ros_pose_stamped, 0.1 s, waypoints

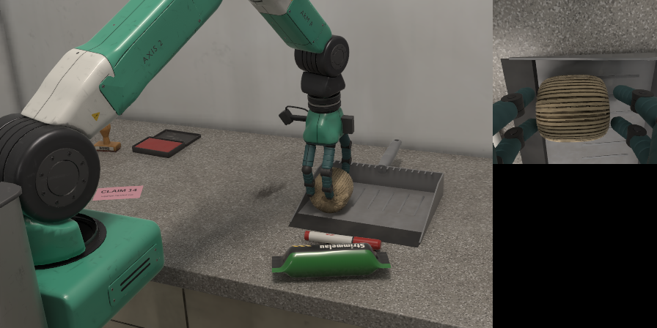R 617 -179 64, 7 0 -100, 100 0 7, 78, tips 19 -48 146, 18 47 147, -18 47 147, -18 -47 147. Camera -531 -587 637, 82 41 -40, 42 -90 -7
pose: {position: {x: 0.6171, y: -0.1792, z: 0.0637}, orientation: {x: 0.707, y: 0.706, z: 0.024, w: 0.026}}
gripper: {position: 0.0783}
thumb: {thumb_x: 0.0187, thumb_y: -0.0475, thumb_z: 0.1464}
index: {index_x: 0.0184, index_y: 0.0467, index_z: 0.1467}
middle: {middle_x: -0.0184, middle_y: 0.0465, middle_z: 0.1466}
ring: {ring_x: -0.0184, ring_y: -0.0470, ring_z: 0.1467}

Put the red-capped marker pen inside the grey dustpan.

pose: {position: {x: 0.6170, y: -0.1797, z: 0.1101}, orientation: {x: 0.707, y: 0.706, z: 0.026, w: 0.024}}
gripper: {position: 0.0785}
thumb: {thumb_x: 0.0187, thumb_y: -0.0470, thumb_z: 0.1464}
index: {index_x: 0.0184, index_y: 0.0482, index_z: 0.1466}
middle: {middle_x: -0.0184, middle_y: 0.0468, middle_z: 0.1467}
ring: {ring_x: -0.0184, ring_y: -0.0481, ring_z: 0.1466}
